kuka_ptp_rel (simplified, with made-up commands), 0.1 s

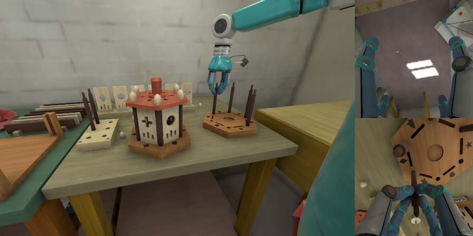R joints 56 94 -65 87 102 -78 -81, 415 -576 125, -1 4 -100, 5 100 4, 12, tips 0 -9 122, 11 0 123, 0 17 123, -13 0 123. L joints 82 88 -54 97 106 -109 122, 421 419 339, 0 1 -100, 0 -100 -1, 126, tips 0 73 123, 73 0 123, 0 -73 123, -73 0 123. Torso joints 428. Base. Head -45 24. Camera 142 -75 258, 64 -65 -42, -71 -70 -1

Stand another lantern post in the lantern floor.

R: PTP_REL {A1 1.32, A2 0.46, A3 0.93, A4 0.04, A5 0.33, A6 -2.24, A7 0.24}
R: GRIP(36.0)
R: SET_thumb({thumb_x 0.0, thumb_y -6.5, thumb_z 0.5})
R: SET_index({index_x 5.3, index_y 0.0, index_z -0.1})
R: SET_middle({middle_x 0.0, middle_y 4.8, middle_z 0.0})
R: SET_ring({ring_x -4.9, ring_y 0.0, ring_z 0.0})
